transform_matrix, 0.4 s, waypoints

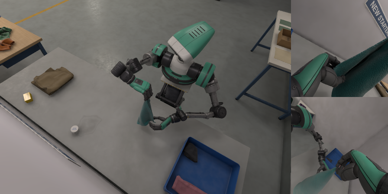R 530 -47 463, -3 26 -96, -20 94 26, 0, tips 17 44 122, 21 58 126, 5 53 123, -12 51 122, -27 54 110. L 539 13 205, 19 -96 -22, -98 -19 -1, 22, tips 15 -28 125, 21 -67 125, 4 -65 125, -13 -65 122, -27 -68 109. Base. Camera 978 168 1161, -51 -25 -82, -50 86 5
right matrix: -0.980 -0.198 -0.030 0.530 -0.199 0.944 0.262 -0.047 -0.024 0.262 -0.965 0.463; gripper: 0.000; thumb: 0.017 0.044 0.122; index: 0.021 0.058 0.126; middle: 0.005 0.053 0.123; ring: -0.012 0.051 0.122; little: -0.027 0.054 0.110
left matrix: 0.028 -0.982 0.186 0.539 -0.214 -0.188 -0.959 0.013 0.976 -0.013 -0.216 0.205; gripper: 0.022; thumb: 0.015 -0.028 0.125; index: 0.021 -0.067 0.125; middle: 0.004 -0.065 0.125; ring: -0.013 -0.065 0.122; little: -0.027 -0.068 0.109
base: 0.000 0.000 0.000

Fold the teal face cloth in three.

right matrix: -0.982 -0.187 -0.027 0.530 -0.187 0.947 0.260 -0.047 -0.023 0.261 -0.965 0.463; thumb: 0.016 0.052 0.118; index: 0.020 0.047 0.122; middle: 0.004 0.054 0.124; ring: -0.012 0.052 0.122; little: -0.027 0.056 0.110
left matrix: 0.034 -0.970 0.242 0.535 -0.212 -0.244 -0.946 0.013 0.977 -0.019 -0.213 0.205; gripper: 0.010; thumb: 0.015 -0.035 0.125; index: 0.021 -0.060 0.125; middle: 0.004 -0.059 0.125; ring: -0.013 -0.060 0.122; little: -0.027 -0.061 0.109
